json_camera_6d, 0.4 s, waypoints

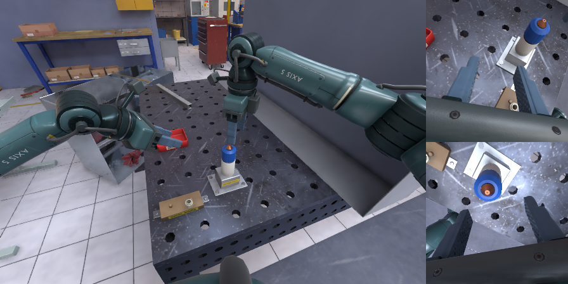R 66 -27 495, -1 78 63, 44 -56 70, 66. L -111 -9 470, 59 20 79, 64 48 -60, 44. Base. Head 6 39. Camera 505, 0 -78 -63
{"right": {"position": [0.066, -0.027, 0.495], "rotation": [-0.899, -0.282, 0.334, 0.437, -0.563, 0.701], "gripper": 0.066}, "left": {"position": [-0.111, -0.009, 0.470], "rotation": [0.498, -0.853, -0.156, 0.639, 0.483, -0.599], "gripper": 0.044}, "base": [0.000, 0.000, 0.000], "head": [0.099, 0.678]}

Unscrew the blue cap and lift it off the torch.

{"right": {"position": [0.062, -0.028, 0.501], "rotation": [-0.892, -0.286, 0.349, 0.451, -0.557, 0.697], "gripper": 0.066}, "left": {"position": [-0.110, -0.010, 0.469], "rotation": [0.498, -0.853, -0.156, 0.638, 0.483, -0.600], "gripper": 0.044}, "base": [0.000, 0.000, 0.000], "head": [0.099, 0.678]}
